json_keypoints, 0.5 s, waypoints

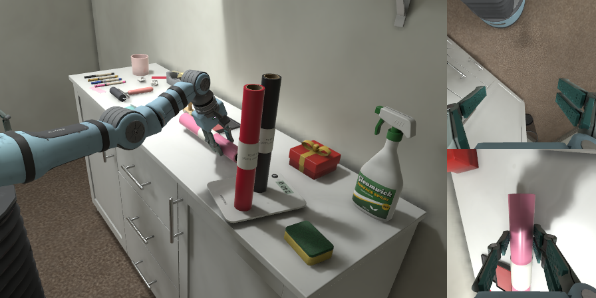R 563 -559 51, 31 -31 -90, -64 63 -44, 42. L 552 211 6, 0 0 -100, 0 100 0, 120. Camera -388 -675 570, 86 10 -49, 15 -99 5
{"right": {"points": [525.9, -522.3, 158.5, 583.0, -579.0, 64.2, 543.1, -539.8, 37.0]}, "left": {"points": [552.4, 211.2, 126.3, 552.3, 281.4, 6.4, 552.2, 141.4, 6.2]}}

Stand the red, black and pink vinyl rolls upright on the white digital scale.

{"right": {"points": [505.8, -503.1, 254.5, 543.6, -574.4, 161.8, 506.1, -545.3, 139.0]}, "left": {"points": [551.8, 211.9, 126.6, 551.8, 281.9, 6.7, 551.7, 141.9, 6.6]}}
